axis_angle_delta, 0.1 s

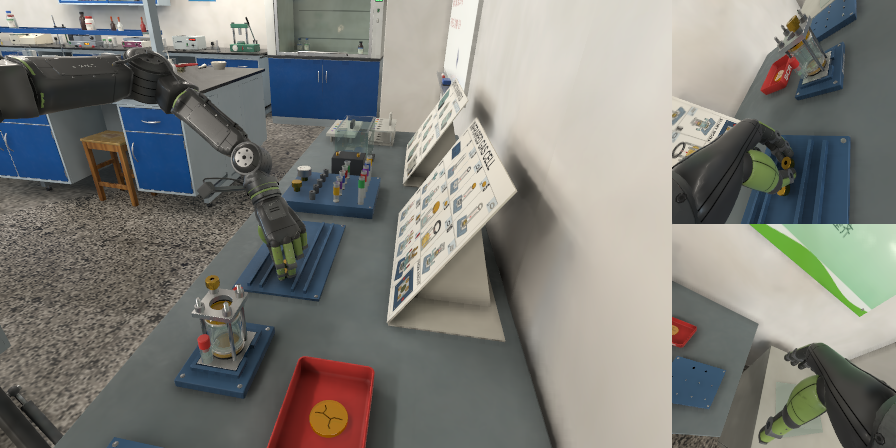R 502 -147 423, 0 0 -100, 100 0 0, 96, tips 15 -12 123, 21 106 124, 4 106 125, -13 107 122, -28 104 102. L 423 463 24, 13 3 -99, -81 58 -9, 14, tips 15 -32 125, 24 -61 126, 7 -62 126, -10 -40 66, -21 -39 59. Base. Camera 787 -55 467, -38 79 -48, 90 44 1

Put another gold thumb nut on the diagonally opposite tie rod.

right position: 0.0 0.0 0.0
left position: 0.0 0.1 0.0; gripper: 0.0; thumb: 0.0 -0.6 -0.2; index: 0.0 0.2 -0.1; middle: 0.0 0.4 -0.2; ring: 0.0 0.0 -0.1; little: 0.0 0.0 0.0
base: 0.0 0.0 0.0
